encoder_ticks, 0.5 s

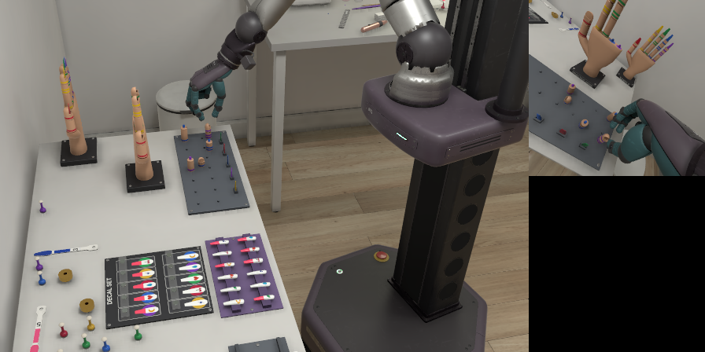R joints 84 48 44 111 -71 6 24, 435 -314 837, 0 0 -100, 97 -24 0, 19, tips 15 30 124, 24 64 126, 6 63 125, -10 40 66, -21 39 59. Torso joints 653. Base. Camera 922 966 1629, -37 -72 -58, -90 44 1
3006,2597,2551,3305,1243,2116,2321,19,15,30,124,24,64,126,6,63,125,-10,40,66,-21,39,59,653,0,0,2048

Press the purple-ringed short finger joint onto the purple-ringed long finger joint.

2981,2591,2516,3305,1235,2093,2338,19,14,29,124,24,64,126,6,63,125,-10,40,65,-21,39,59,653,0,0,2048
